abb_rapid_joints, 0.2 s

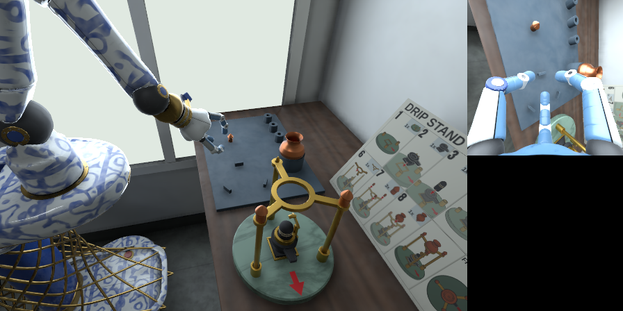R joints -5 13 -17 138 101 28 -71, 503 25 128, 59 31 -75, 74 -59 33, 39, tips 0 -27 146, 24 14 146, -24 14 147. Torso joints 497. Base. Camera 430 -582 574, 15 75 -64, 98 -20 -1
MoveAbsJ [-5.3,12.9,-16.7,137.7,100.7,28.3,-70.9], vmax, fine, tool0;
g_MoveTo 39.2;
Set_thumb [0.0,-27.4,146.3];
Set_index [23.9,13.9,146.3];
Set_middle [-24.1,13.8,146.7];
Set_torso [496.9];
Set_base [0.0,0.0,0.0];

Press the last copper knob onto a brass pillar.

MoveAbsJ [-11.3,18.8,-15.5,135.3,109.7,29.5,-77.7], vmax, fine, tool0;
g_MoveTo 39.3;
Set_thumb [0.0,-27.5,146.3];
Set_index [24.2,14.2,146.4];
Set_middle [-23.9,13.5,146.3];
Set_torso [497.8];
Set_base [-0.1,0.0,0.0];
